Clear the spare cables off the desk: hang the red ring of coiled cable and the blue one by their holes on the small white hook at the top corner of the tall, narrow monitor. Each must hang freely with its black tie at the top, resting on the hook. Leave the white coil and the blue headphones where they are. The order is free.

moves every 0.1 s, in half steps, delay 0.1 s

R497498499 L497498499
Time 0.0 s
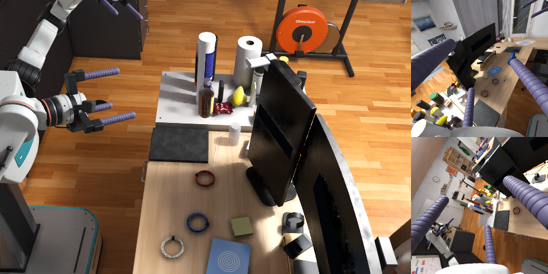C547 R459671440577523559558512420116e359718346 L451681565563512424423501436116e348742644

L504512494503498501500
L513532485504492503500
L526556476506486504500
L535576467507482505500
L539586462510480506500
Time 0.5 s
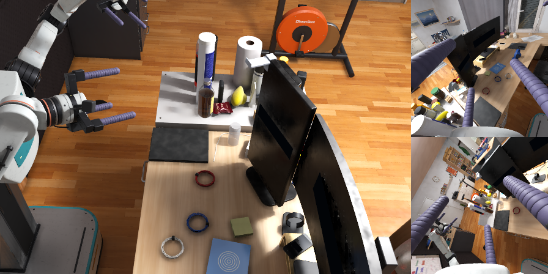C547 R459671440577523559558512420116e359718346 L457693560570517431429501429116e348744644

L539588462510480506500
L538586465510480506500
L538588465510480506500
L538588465510478506500
L538588465510478506500
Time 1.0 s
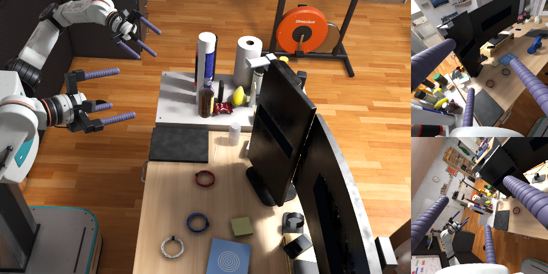C547 R459671440577523559558512420116e359718346 L469718550580528447444505417116e352742644

L539588467511480508500
L539588467511480508500
L539588467510478506500
L539588467510478506500
L538588468510478506500
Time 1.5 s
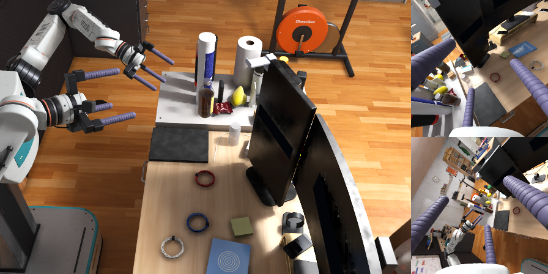C547 R459671439577523559558512420116e359718346 L481743540586538467461510409116e367731639

L538588470510478506500e588466461
L538588470510480506500
L538588470510480506500
L538588470510478506500
L537590470511478508500
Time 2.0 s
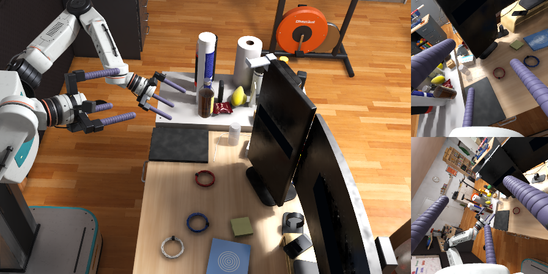C547 R459671439577523559558512419116e359718346 L492769531588545488478516404116e391723625

L538588472511478508500
L538588472510478506500
L538588472510480506500
L537590475511480508500
L537588475510478506500
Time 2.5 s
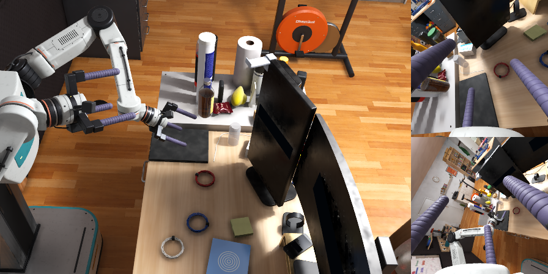C547 R459671439577523559558512420116e359718346 L503794523585552509496525403116e415723601

L537588475510478506500
L536590478511480508500
L537590479511480508500
L538588481510480506500
L537588484510480506500
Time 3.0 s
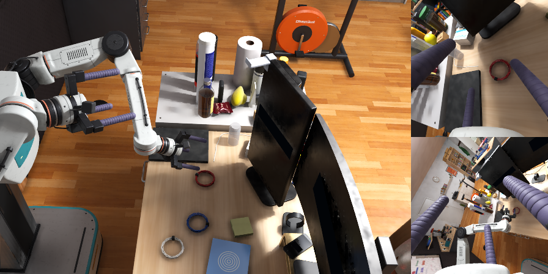C547 R459671439577523559558512420116e359718346 L514819516578555531513534407116e430735574

L533584490508482507500
L527572496507484505500
L521554501506488504500
L514536506504492503500
L508518507501496502500
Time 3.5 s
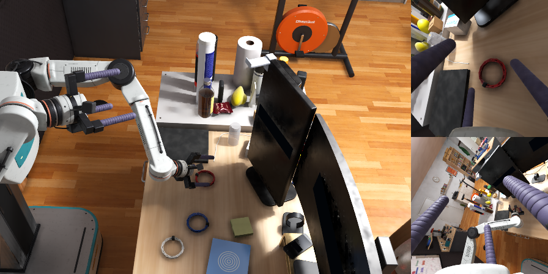C547 R459671439577523559558512420116e359718346 L522838514570555545524541412116e434749557

L503506505
L499500503500500500500
hold
hold
hold
hold
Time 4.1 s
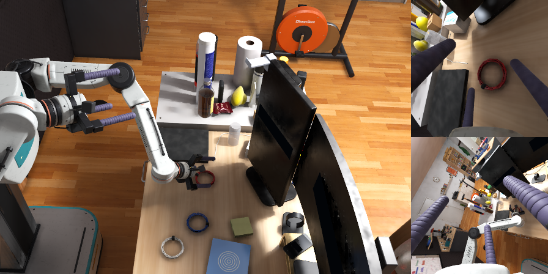C547 R459671439577523559558512420116e359718346 L523839515569556546524542412116e434750556

L496496504
hold
hold
L499498503
L503508510
L509520518
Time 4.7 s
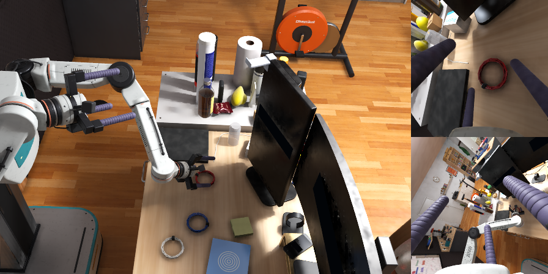C547 R459671439577523559558512420116e359718346 L522839515570556546524542412116e434751557

L513530521
L515534517
L511530513
L506518508
L503510505
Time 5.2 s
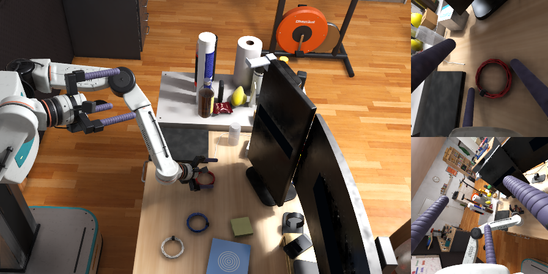C547 R459671439577523559558512420116e359718346 L526847520569556546525542413116e434757557

L501504502
hold
hold
L499498503498500501472
hold
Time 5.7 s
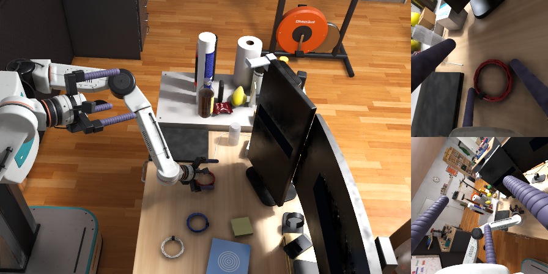C547 R459671439577523559558512420116e359718346 L527849520569556546524542412116e434758557

L498498501500500500500
hold
hold
hold
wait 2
L497472504
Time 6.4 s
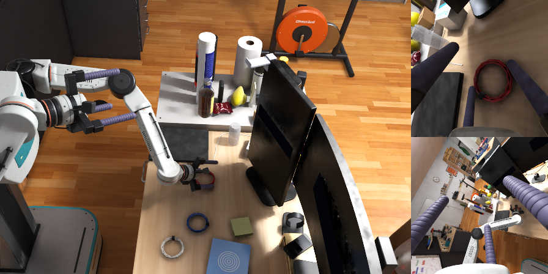C547 R459671439577523559558512420116e359718346 L527849520569556546524541412103e434758556

L498444501502502499500
L500420500511508499500
L501410497520516499500
L501412493524522499500
L500422491526522498500
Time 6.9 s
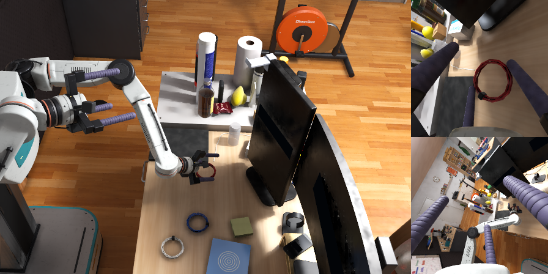C547 R459671439577523559558512420116e359718346 L527831519574551544516550415103e434743560

L503426492526522498500
L503428492527524500500
L501428493527524500500
L501428493526524498500
L500428491526524498500e487456511
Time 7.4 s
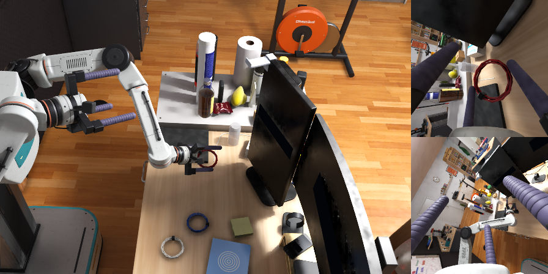C547 R459671439577523559558512420116e359718346 L528811516584540537498571429103e431727561

L499430494526524498500
L501430493528524497500
L501430493528524497500
L499432494526524498500
L497432495526524498500
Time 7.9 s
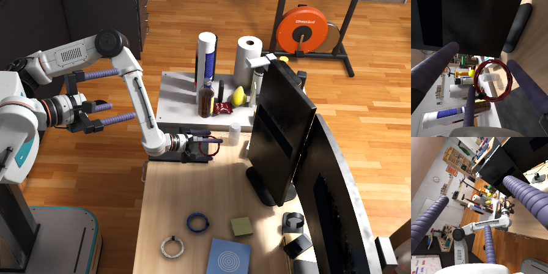C547 R459671439577523559558512420116e359718346 L529791513592530525485587452103e426713565

L498432496527524500500
L500434496527524500500
L501434497526524498500
L499434498526524498500
L499434498526524498500
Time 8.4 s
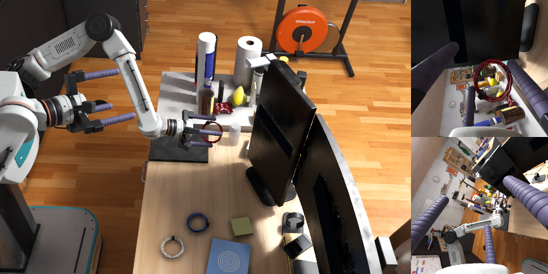C547 R459671439577523559558512420116e359718346 L529773512597524510478596481103e418700571

L499434498526526498500
L499434498526526498500
L500436500526524498500
L501438502527524500500
L501436502527524500500
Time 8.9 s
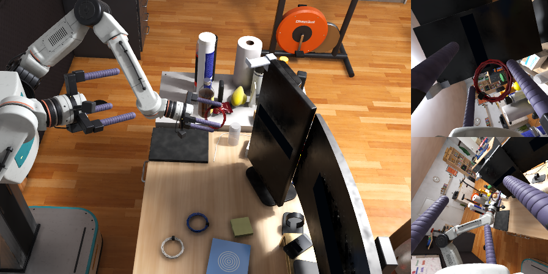C547 R459671439577523559558512420116e359718346 L529756511597522493478597512103e408691579

L500434504526524498500
L501436506526526498500
L503438505526526498500
L504438507527524500500
L504438509527524500500
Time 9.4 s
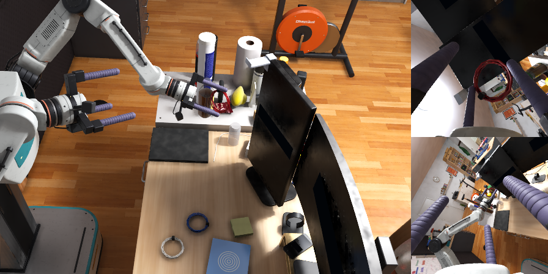C547 R459671439577523559558512420116e359719346 L530739511594525476486590541103e398682582

L507438510526524498500
L508440512526524498500
L509440513527524500500
L512440514527524500500
L513442513526524498500
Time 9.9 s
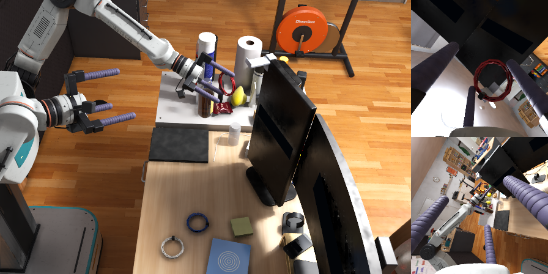C547 R459671439577523559558512420116e359718346 L533722514586533462500576565103e390674574

L516450514524522499500
L515460517520518499500
L512472514513512500500
L508482512508508498500
L503490505
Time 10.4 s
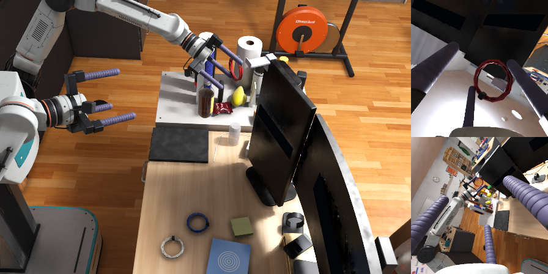C547 R459671439577523559558512420116e359718346 L538711517579540455512563577103e392674569

hold
L497496504500500500500
hold
hold
L509500509
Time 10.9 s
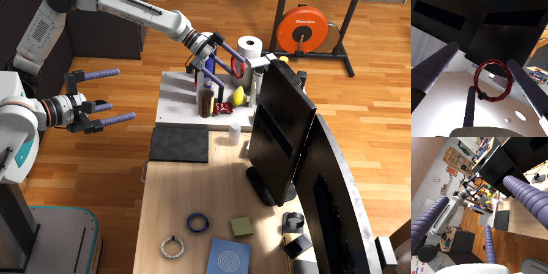C547 R459671439577523559558512420116e359718346 L538711517579541454513562577103e392674569

L522500518500502500500
L534500523
L539500525499502498500
L541498524
L542496521
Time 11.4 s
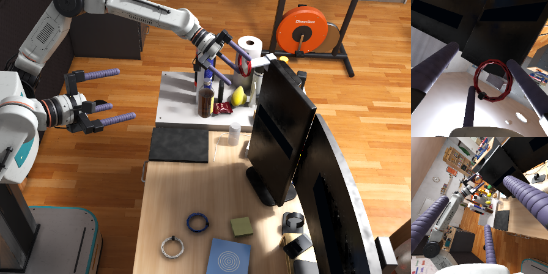C547 R460671439577523559558512420116e359718346 L547711522578541453514562577103e401680570

L541496520
L540498518
L538508519
L533520517
L521526512
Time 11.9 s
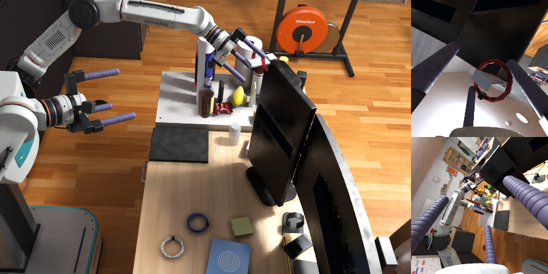C547 R459671439577523559558512420116e359719346 L559713527578541453514562577103e412691567

L508526507
L498520505
L495514503
L496506502
hold
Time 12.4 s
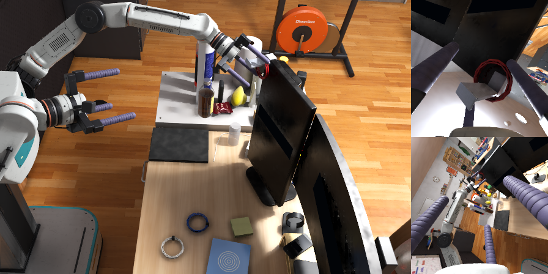C547 R459671439577523559558512420116e359719346 L562719528579540453515562577103e413693569

L498504501501500502500
hold
hold
L498502501498502501514
hold
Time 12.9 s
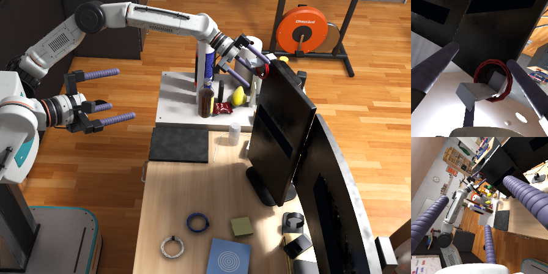C547 R459671439577523559558512420116e359719346 L562719528579540453514561578103e413693569

L498502501
L496498500500500500500
hold
hold
hold
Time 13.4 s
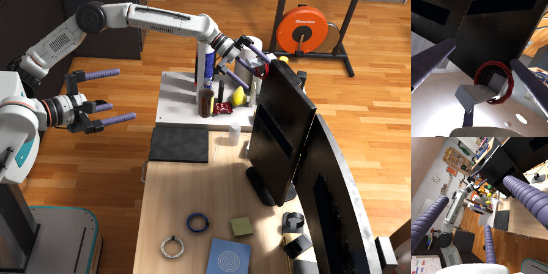C547 R459671439577523559558512420116e359719346 L562719528578540453515562577116e413693569

hold
hold
hold
hold
L495496503
hold
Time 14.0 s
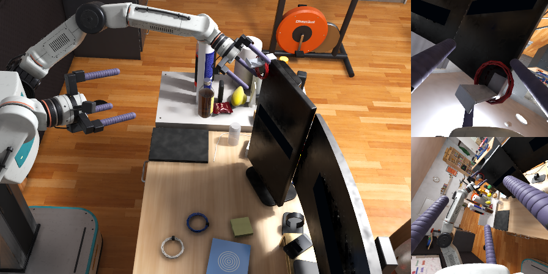C547 R459671439577523559558512420116e359719346 L562719528578541453515562577116e413693569

L495498503
hold
hold
L481490512
L460482522
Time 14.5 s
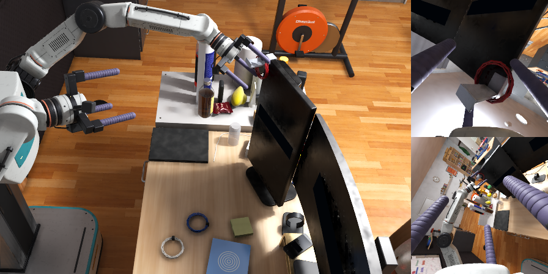C547 R459671439577523559558512420116e359719346 L561719528578541453515562577116e411691570

L435476530
L419480530
L411498518496498504500
L411518504491496509500
L418540487487492513500
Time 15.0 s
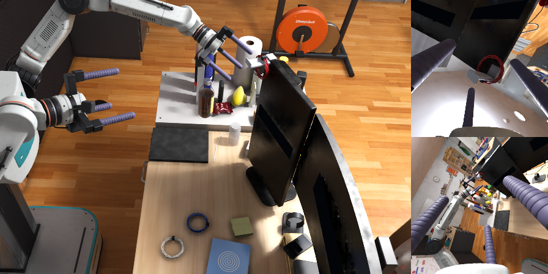C547 R459671439577523559558512420116e359719346 L541716534579540453513564576116e393678582

L425560471480488519500
L436576456476486523500
L446582451474486524500
L456584448476486523500
L463586449476486523500
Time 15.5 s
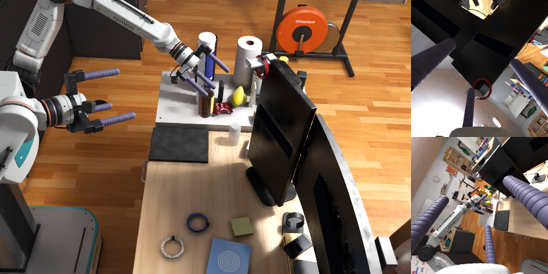C547 R459671439577523559558512420116e359718346 L523735523576545454490579561116e387675584

L467588447473486522500
L470588445475486521500
L475588445475486521500
L477588445475486521500
L479590445475484521500
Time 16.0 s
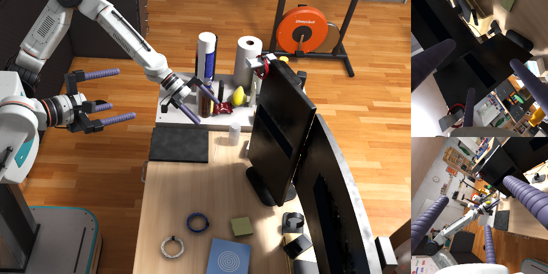C547 R459671439577523559558512420116e359718346 L516760507573550453465586537116e398686588

L483588444475484521500e565580519
L486588445473486522500e567590518
L487588446473486522500
L488588445474486520500
L489590443474486520500
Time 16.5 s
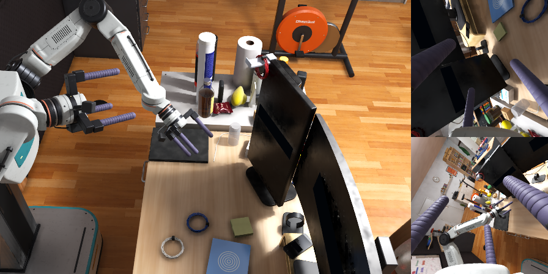C547 R459671439577523559558512420116e359718346 L512786491569554451443582509116e415709591

L492590444474486520500
L495590445474486520500
L497588445474486520500
L497590445472486521500
L500590446472486521500
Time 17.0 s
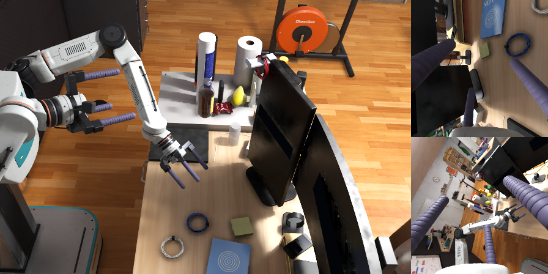C547 R459671439577523559558512420116e359718346 L511812475565555448428567481116e427737585

L504590449475486521500
L508582453478486518500
L510570462479488515500
L509552473483492511500
L507534483490494507500
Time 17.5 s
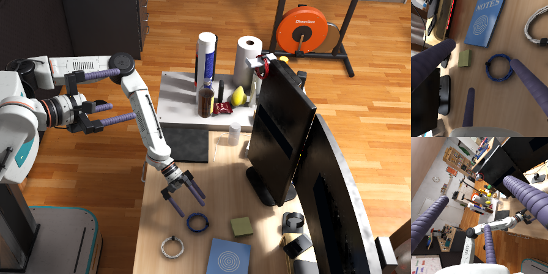C547 R459671439577523559558512420116e359718346 L513835462562555444421545458116e430761576

L503518492495498503500
hold
L499498503
L499496503500500500500
hold
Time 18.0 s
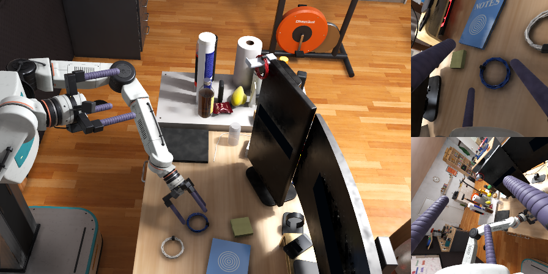C547 R459671439577523559558512420116e359718346 L514839460561555443421542456116e430764575

L498498501
L503506496
L507516487
L510526484497500499500
L511534486
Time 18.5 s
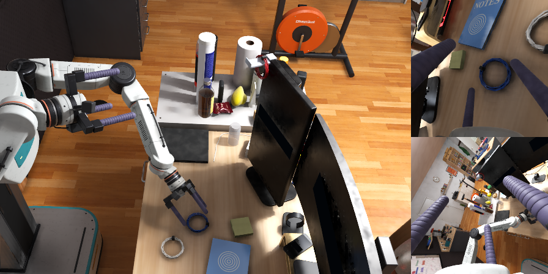C547 R459671439577523559558512420116e359718346 L516841458561555443421542456116e430767571

L511530490
L508520494
L503510496
L500506500
hold
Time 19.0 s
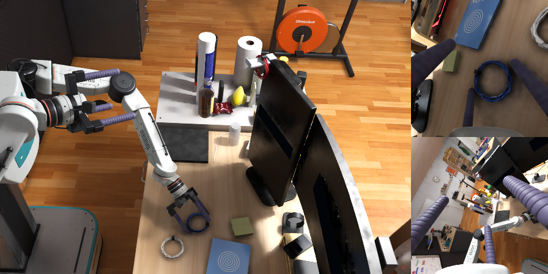C547 R459671439577523559558512420116e359718346 L518848456561554442421542455116e430772567

L498498501
L498498501500500500472
L498498501
hold
hold
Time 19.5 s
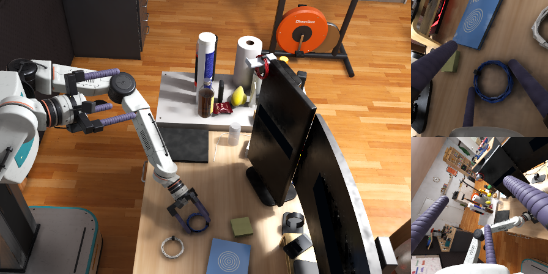C547 R459671439577523559558512420116e359718346 L519849456561554442421542455103e430772567

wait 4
L498496501
hold
hold
L499472503
L498444505
L500420513501498493500
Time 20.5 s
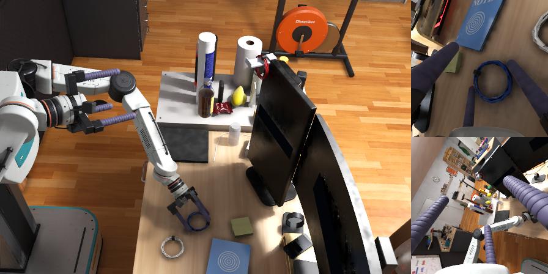C547 R459671439577523559558512420116e359718346 L519843456561554442421542455103e431767568

L499404521502496486500
L499396525503494479500
L502394530502492472500
L502396535502492468500
L504394538504492467500
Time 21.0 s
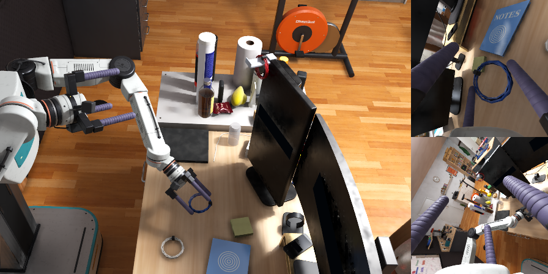C547 R459671439577523559558512420116e359718346 L519815463575540448435559452103e429760581

L504396540502490468500
L504398543502490468500e486492538
L505398547504492467500e487492533
L506398548504492467500e486488534
L507400550502492468500
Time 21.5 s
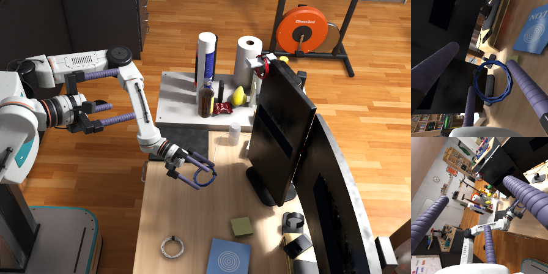C547 R459671439577523559558512420116e359718346 L521787475588517455460577450103e425755591

L508400552502490468500
L508402552504490467500
L509400554503490465500
L509402554503492465500
Re501498502 L513404556504492467500e485500523
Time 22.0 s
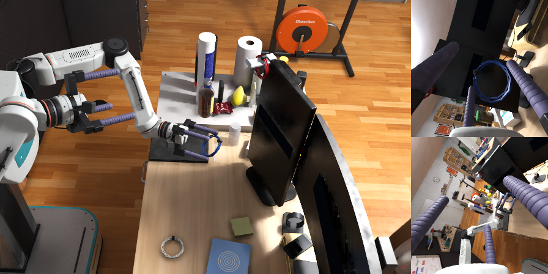C547 R459671439577523559558512420116e359718346 L524760489592489463490587451103e421751600

L513404556504492467500
L513404558503490465500
L515404557503490465500
L517406556503492465500
L517408556503492465500
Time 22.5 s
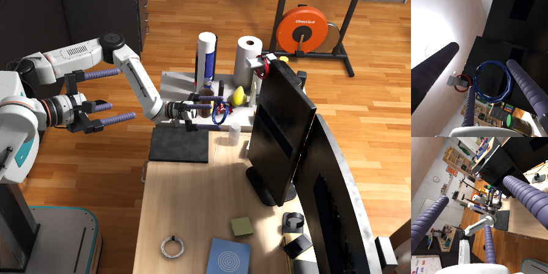C547 R459671439577523559558512420116e359718346 L529733505587461470523586455103e417749605

L520408557503490465500e501504502
L526408556501490466500e505502493
L528412551502492468500e511498486
L526422543504492471500
L526436534504494476500
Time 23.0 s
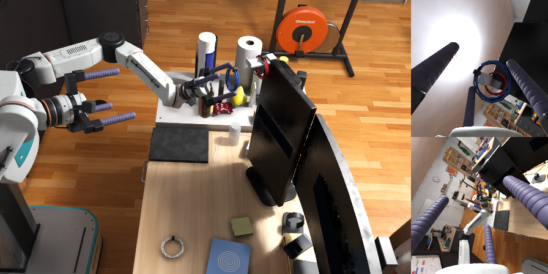C547 R459671439577523559558512420116e359718346 L536709519574437475551576460103e418748604

L521452523502496481500
L514470515501496488500
L505486506
L499494503499500498500
hold
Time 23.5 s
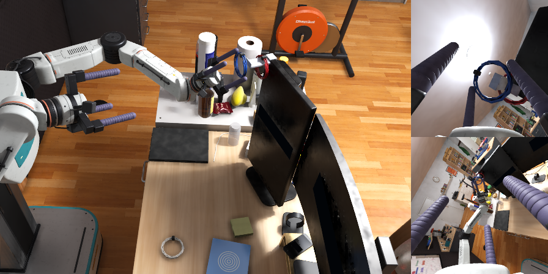C547 R459671439577523559558512420116e359718346 L540702522568430476560571462103e421746600

hold
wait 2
L508496507
L520496513
L528496515
L532498515
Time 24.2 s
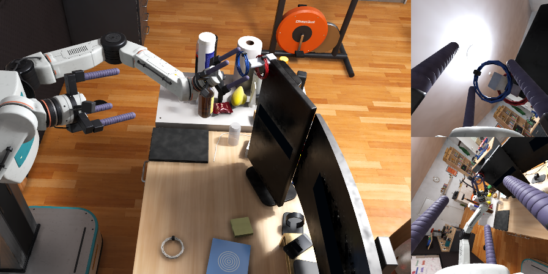C547 R459671439577523559558512420116e359718346 L544702524567430476560571462103e422746598

L535498516
L532500515
L524512513e514510475
L516524510e509518482
L508528507
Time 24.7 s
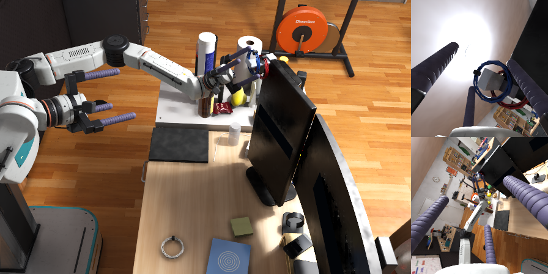C547 R459671439577523559558512420116e359718346 L553705527567430476560571462103e425747592

L500524504
L497520504
L497510504
hold
L498500501
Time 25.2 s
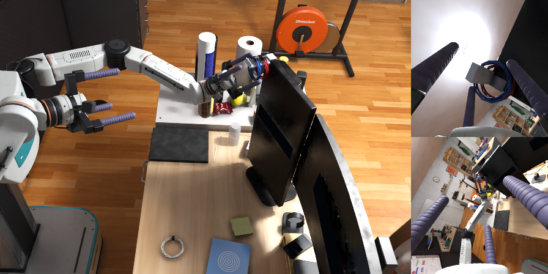C547 R459671439577523559558512420116e359718346 L554710528567430476560571462103e425748592

L498500501498500501500
hold
L496500502500500500514
hold
hold
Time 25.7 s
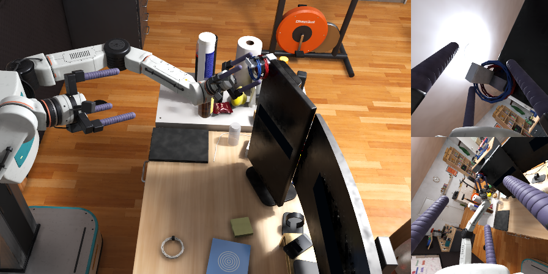C547 R459671439577523559558512420116e359718346 L554710528567430476560571462104e425749592

L496498502
L495498503
L482508504
L466522508
L446534509
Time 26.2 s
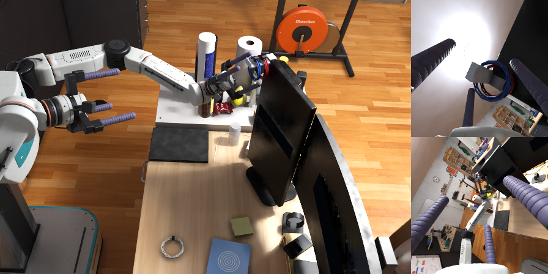C547 R459671439577523559558512420116e359718346 L552712528568430476560571462116e423750595

L429538506e470530548
L420536502
L420530496
L434520493
L452512493
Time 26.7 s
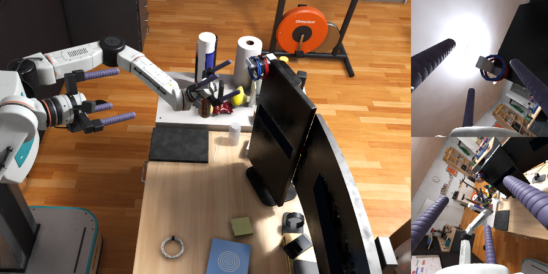C547 R459671439577523559558512420116e359718346 L532722528568431476559571462116e415755608

L473504496
hold
hold
hold
hold
